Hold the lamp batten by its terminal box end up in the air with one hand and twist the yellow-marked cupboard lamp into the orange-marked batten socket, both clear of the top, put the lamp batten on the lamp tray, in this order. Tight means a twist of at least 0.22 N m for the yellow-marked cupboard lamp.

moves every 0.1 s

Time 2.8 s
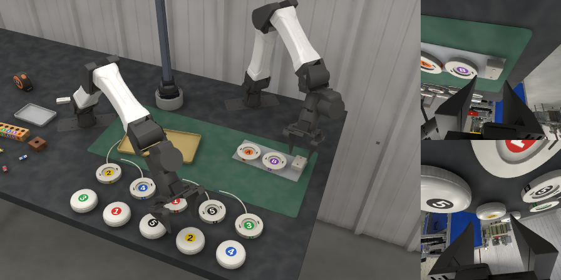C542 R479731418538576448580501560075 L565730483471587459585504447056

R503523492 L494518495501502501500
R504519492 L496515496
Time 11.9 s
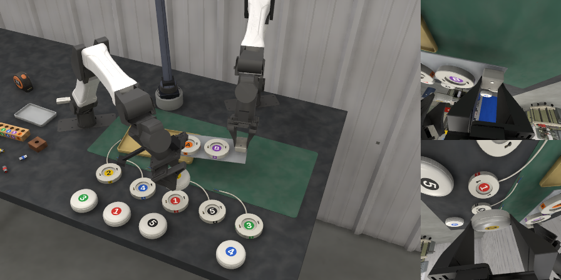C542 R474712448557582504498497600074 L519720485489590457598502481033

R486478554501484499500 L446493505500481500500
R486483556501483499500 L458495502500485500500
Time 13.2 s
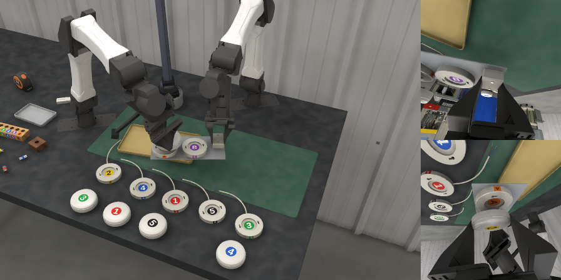C542 R466708478553582522469495595074 L505719487497590457600502497033

R489505507499504502500
R492505504499503501500
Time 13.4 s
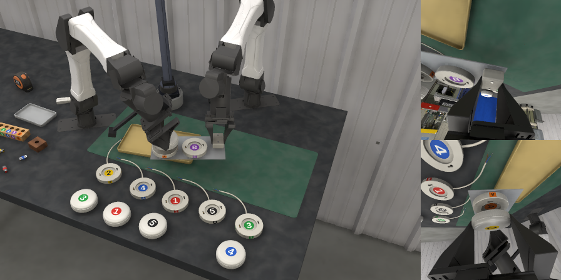C542 R463709480552583520472495596074 L505719487497590457600502497033

R496505501
hold
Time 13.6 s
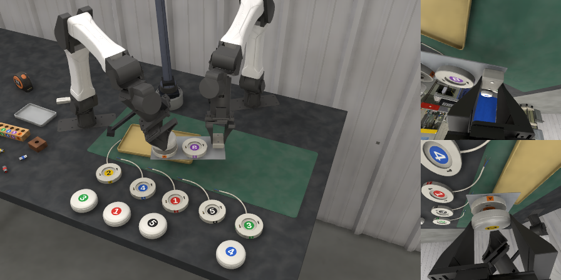C542 R462710480552583519473495596074 L505719487497590457600502497033

hold
hold
R501501500
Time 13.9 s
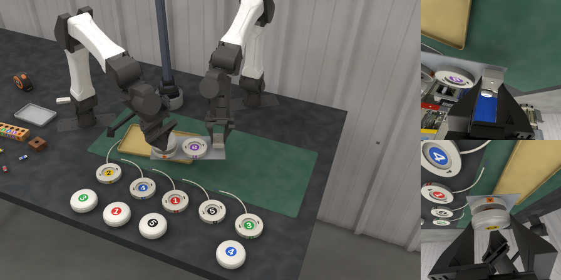C542 R462711480552584519473495596074 L505719487497590457600502497033

R502502500
R502502500499502500500
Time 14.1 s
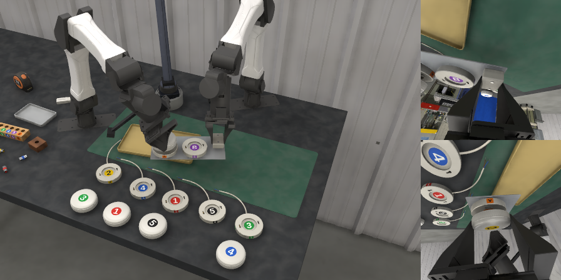C542 R462711480552584519473495596074 L505719487497590457600502497033

R502502499
R502502499
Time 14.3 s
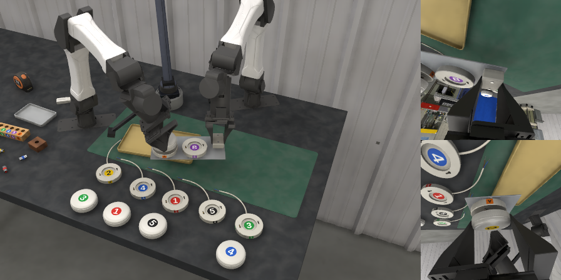C542 R462712481552584518474495597074 L505719487497590457600502497033

R502502499
R501503499
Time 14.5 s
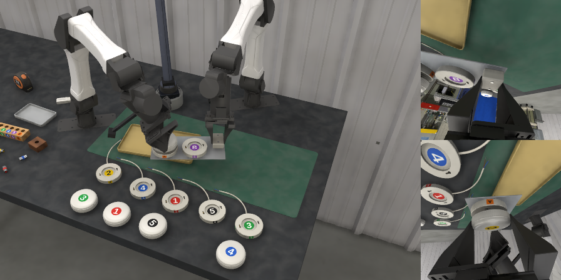C542 R462712481552584518474495597074 L505719487497590457600502497033

R500503499
R500504498
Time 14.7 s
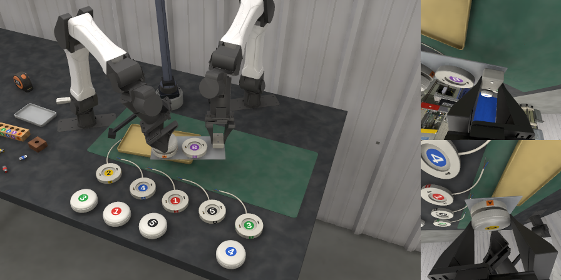C542 R462713480552584518475495597074 L505719487497590457600502497033

R500504498
R500505498
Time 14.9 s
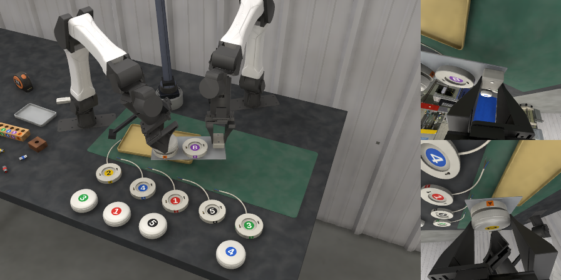C542 R462713480552583518475496597074 L506719487498590457600501498033

R499505498
R498505499
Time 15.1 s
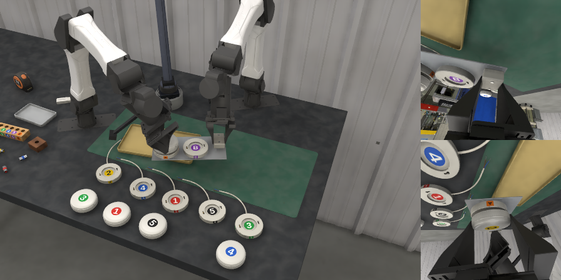C542 R463714480553583518475496597074 L506719487498590457600501498033

R498504499 L495498496498499502500
hold
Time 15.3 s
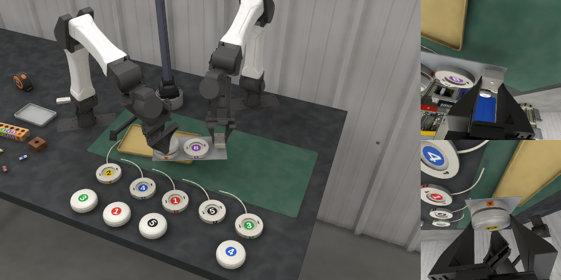C542 R463714480553583518474496597074 L506719487499591457600500498033

hold
R498502499500500501500
R499502499501500501500
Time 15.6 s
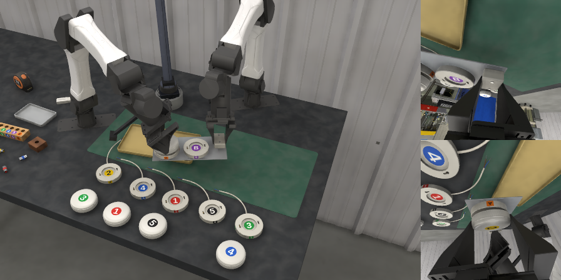C542 R463714480553583518475496597074 L506719487499590457600500498033

hold
R499501498
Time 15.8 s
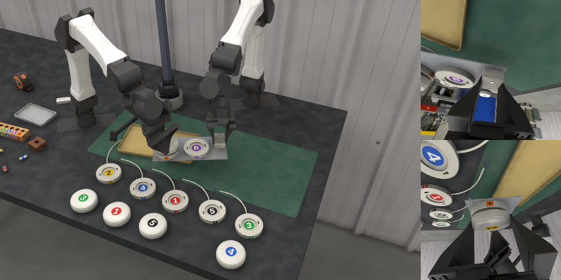C542 R463714480553583519475495597074 L506719487499590457600500498033

R499501498
R499501498501500501500
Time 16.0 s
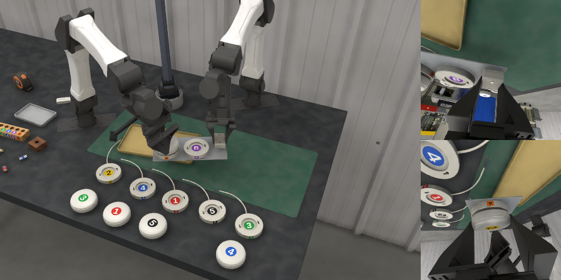C542 R463714480553583519475495597074 L506719487499590457600500498033

hold
hold
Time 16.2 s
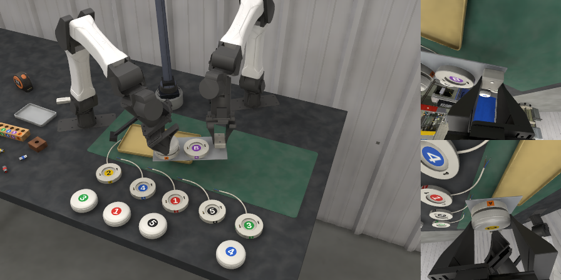C542 R463714480553582520475493597074 L506719487499590457600500498033

R501501499498499500500
R503501500498499499500
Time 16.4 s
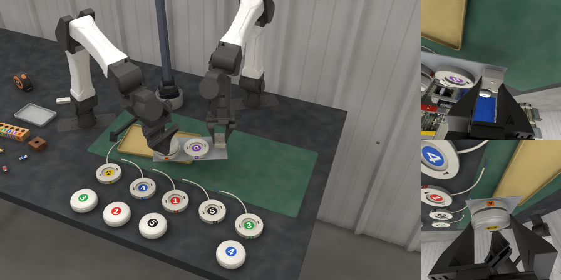C542 R464714480553582519474494596074 L506719487500590457600499498033

R502501499498499499500
R502501498498499499500
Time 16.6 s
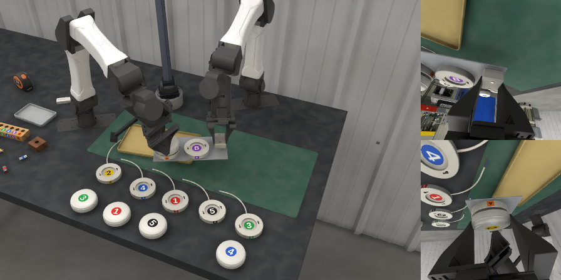C542 R464714480554582519474495596074 L506719487500590457600499498033

hold
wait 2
R500501496
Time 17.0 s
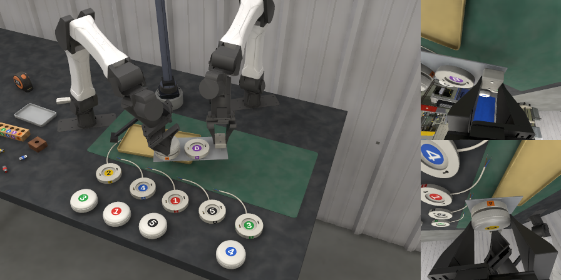C542 R464715480554582519474495596074 L506719487500590457600499498033

R500502495
R501502496
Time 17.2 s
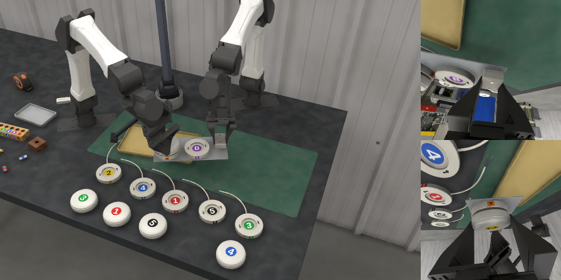C542 R464715479554582519473495596074 L507719487500590457600499498033

R501502496498500499500
hold
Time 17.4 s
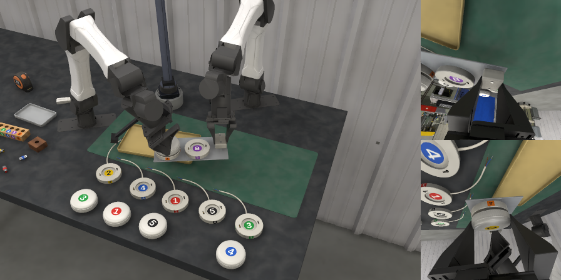C542 R464715479555582519473495596074 L507719487501590457600498498033

hold
hold
R500496498499500501500
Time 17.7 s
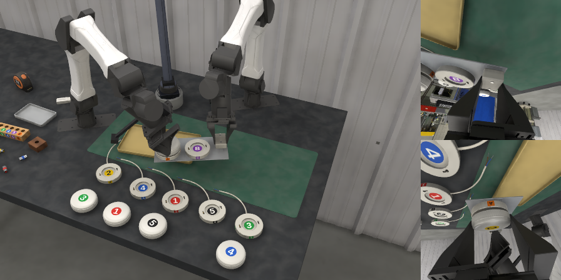C542 R464715479555582519473496596074 L507719487501590457600498498033

R499491500499501502500
R498489500 L493497495
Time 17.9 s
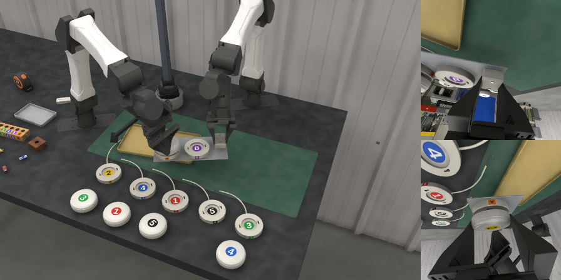C542 R464714479554582519474496596074 L506719487500591458600499498033

R497491501
R499494501499501501500
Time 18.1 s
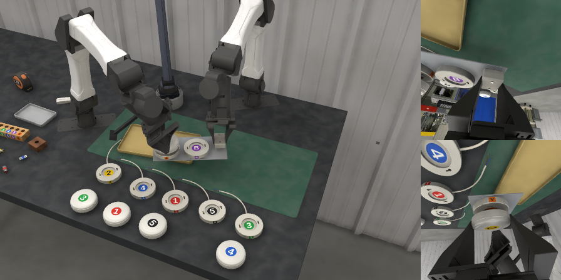C542 R464712480553583518474496596074 L506719487499591458600500498033

hold
hold
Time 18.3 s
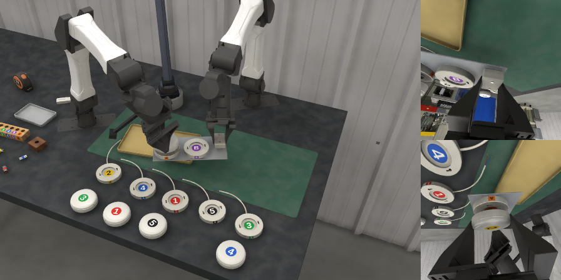C542 R463712480553583517475496597074 L506719487499591458600500498033

hold
R498500500502505496500
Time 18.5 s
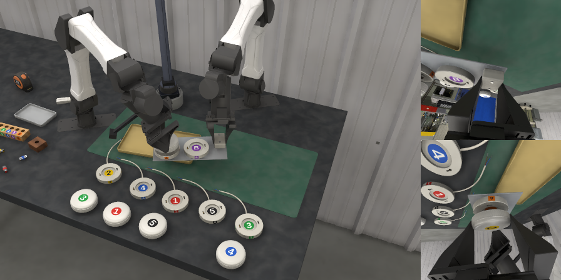C542 R463712480553583517475496597074 L506719487499591458600500498033

R496501500504509491500
R497502501505510489500
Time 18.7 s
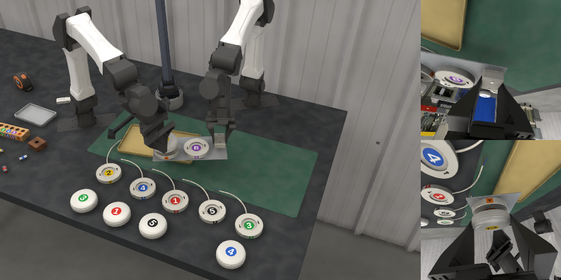C542 R462712480559579516481494598074 L506719487499591458600500498033

R498502500504510490500
R500505500503507494500
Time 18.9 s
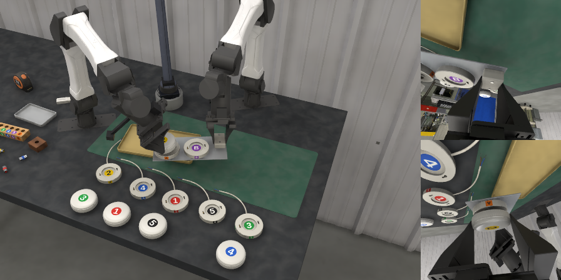C542 R462713480564576514487493599074 L506719487499591458600500498033

R501507501
R502505501
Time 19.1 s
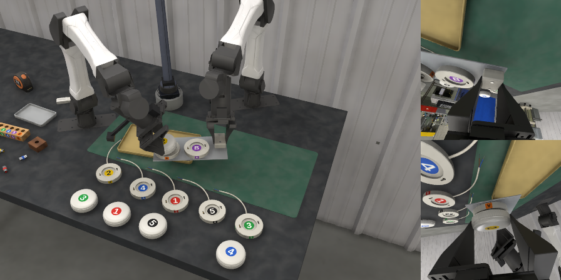C542 R462714480565575514488492599074 L507719487500591458600499498033

hold
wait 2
R502498499499501499500
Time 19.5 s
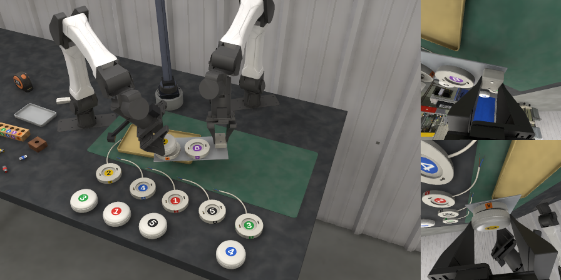C542 R462715480565574514488492599074 L507719487500591458600499498033

R504495497498502498500
R505495495498503497500
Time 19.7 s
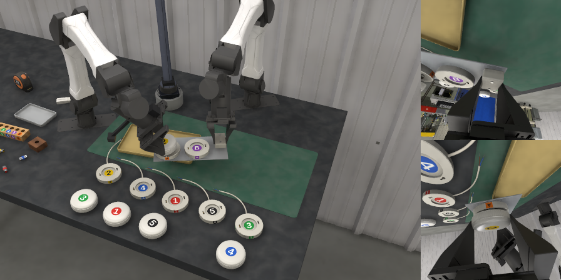C542 R463714480566574513489493599074 L507719487500591458600499498033

R505496495498503497500
R504497496
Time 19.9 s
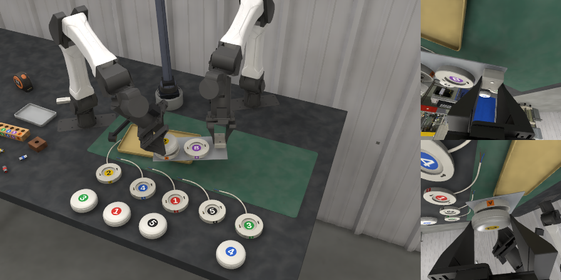C542 R464714479568573511491494599074 L506719487500591458600499498033

hold
hold
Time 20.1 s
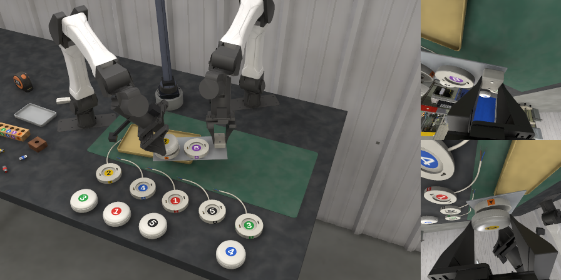C542 R464713478568573510491494599074 L506719487500591458600500498033

R502498500499496502500
R502498501499492505500
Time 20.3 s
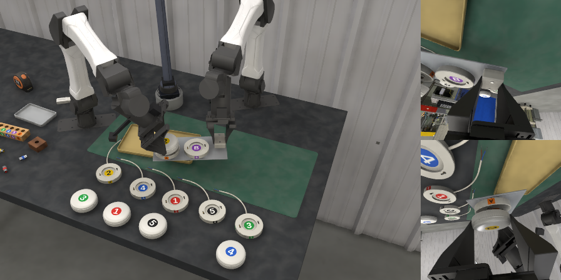C542 R464713478567573511490494599074 L506719487500591458600500498033

R502499502499490506500
R501500502499489507500
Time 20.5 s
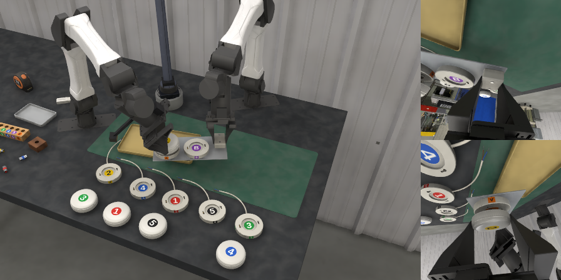C542 R464713479562576516482494598074 L506719487500591458600500498033

R501500502499489507500
R500501502499490506500
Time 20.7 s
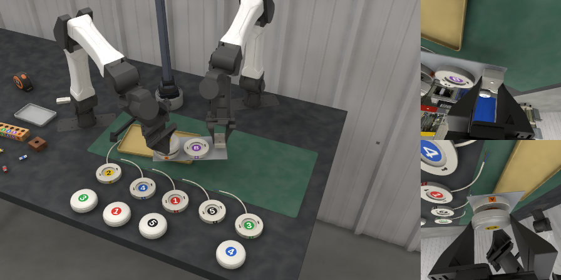C542 R465713479558579520476494597074 L506719487499591458600500498033

R500501502499493504500
hold
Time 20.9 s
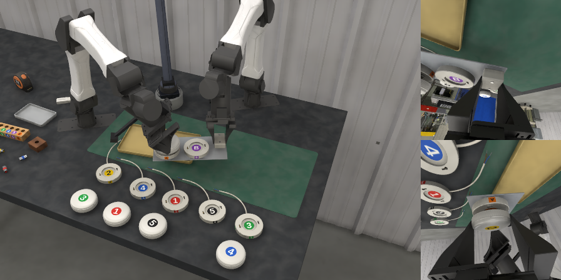C542 R464713480555581522472494596074 L506719487499591458600500498033

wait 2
R500500499499500500500
R500501499498501501500
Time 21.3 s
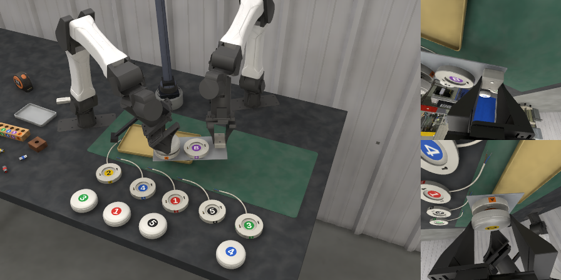C542 R465713480555581522472494596074 L506719487499591458600500498033

R499501500
R499501500498501501500
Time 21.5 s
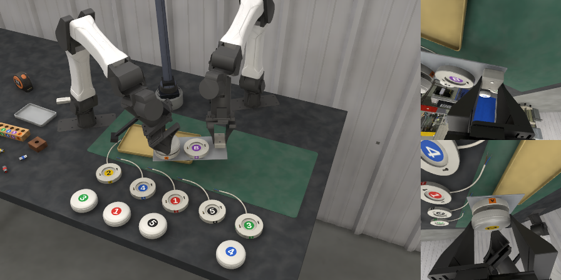C542 R464714480554582520472494596074 L506719487499591458600500498033

hold
hold
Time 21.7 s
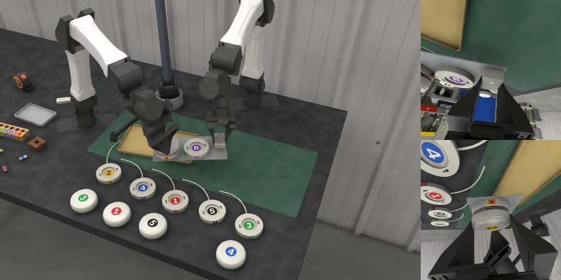C542 R464714480554582520473495596074 L506719487499591458600500498033

hold
R500499499500501499500
R499500499500502498500
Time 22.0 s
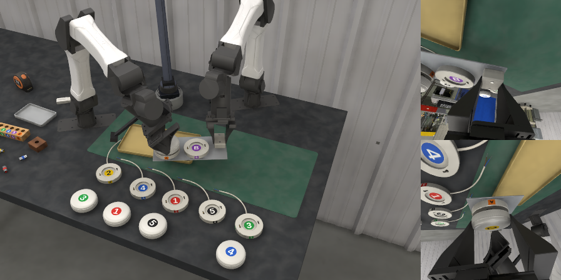C542 R464714480554582519473495596074 L506719487499591458600500498033

R500501500
R501501500
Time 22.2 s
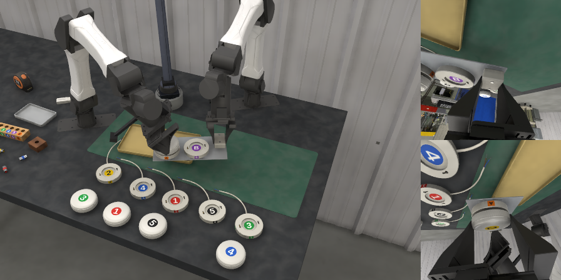C542 R463714480555582519474495596074 L506719487499591458600500498033

R501501500
R500502500
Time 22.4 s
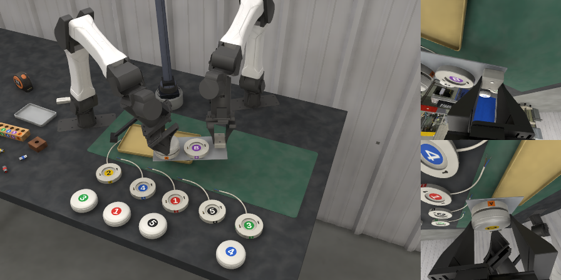C542 R464715480555581519474495596074 L506719487500591458600500498033

R500503500
R499503500
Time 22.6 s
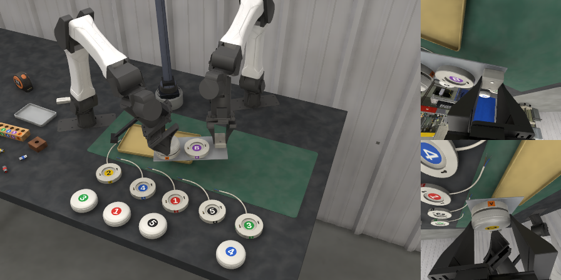C542 R464715480556581519474495596074 L507719488500591458600499498033

R499502500
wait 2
R498504501500499502500
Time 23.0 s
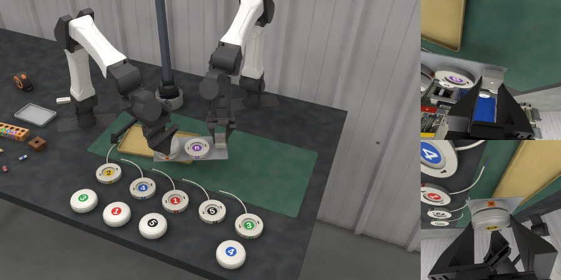C542 R464715480556581519474495596074 L507719488500591458600499498033

R498507501500499503500
R498508500500499503500
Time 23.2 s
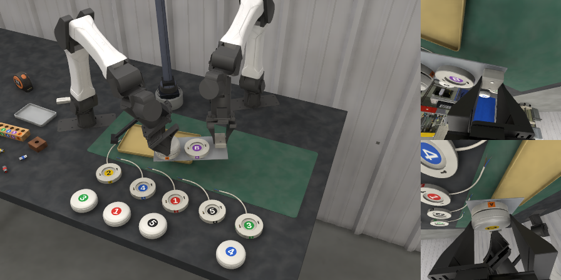C542 R464716480555581520473495596074 L507719487500591458600499498033

R498507499
R497507499499499503500
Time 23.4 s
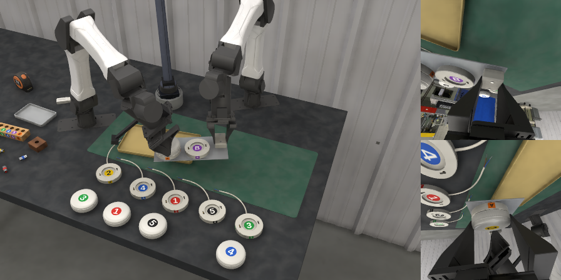C542 R464716480555581520473495596074 L507719488501591458600498498033

R496508499
hold
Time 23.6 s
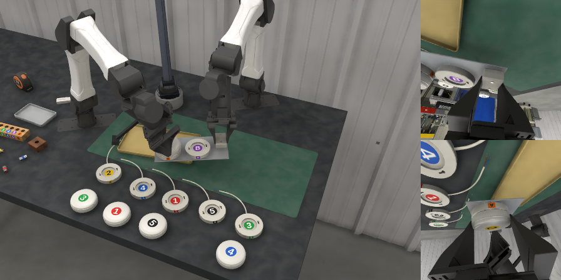C542 R465717480555581520472495596074 L507719488501591458600498498033

hold
hold
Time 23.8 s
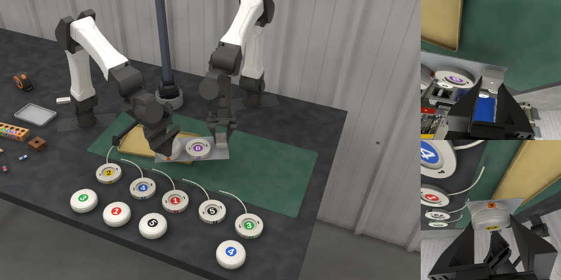C542 R465717480555581520472495596074 L507719488502591458600498498033

R494505499499503503500
R494505500499506503500
